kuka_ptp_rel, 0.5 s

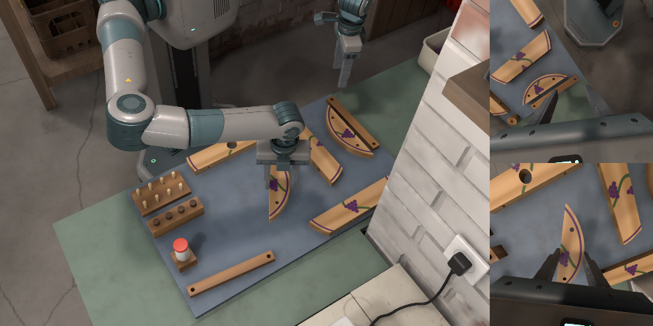R joints 97 33 -105 99 -86 79 -73, 620 -164 862, 0 0 -100, 67 74 0, 55. L joints 107 45 -103 126 -81 82 -47, 485 199 934, 0 0 -100, -81 59 0, 68. Torso joints 633. Base. Camera 1108 -698 1966, -44 37 -81, 65 76 -1

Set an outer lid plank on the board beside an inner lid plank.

R: PTP_REL {A1 -2.39, A2 -6.83, A3 1.08, A4 -0.60, A5 -1.68, A6 -0.57, A7 -17.09}
R: GRIP(43.6)
